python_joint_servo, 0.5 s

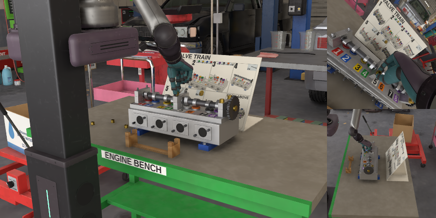R joints -28 71 -42 131 -33 -64 43, 410 -39 178, 0 0 -100, 99 16 0, 3, tips 15 32 125, 16 56 126, 7 45 62, -10 43 56, -22 42 51. Torso joints 916. Base. Camera -735 -825 499, 77 57 -27, 59 -81 -3
arm.servo_j([-0.486, 1.236, -0.731, 2.288, -0.572, -1.114, 0.759])
arm.gripper.move(0.003)
arm.move_thumb(0.015, 0.032, 0.125)
arm.move_index(0.016, 0.056, 0.126)
arm.move_middle(0.007, 0.045, 0.062)
arm.move_ring(-0.010, 0.043, 0.056)
arm.move_little(-0.022, 0.042, 0.051)
torso.move(0.916)
base.move(0.000, 0.000, 0.000)

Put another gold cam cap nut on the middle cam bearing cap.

arm.servo_j([-0.882, 1.175, -0.698, 2.171, 0.460, -0.015, 1.230])
arm.gripper.move(0.000)
arm.move_thumb(0.016, 0.047, 0.121)
arm.move_index(0.018, 0.047, 0.123)
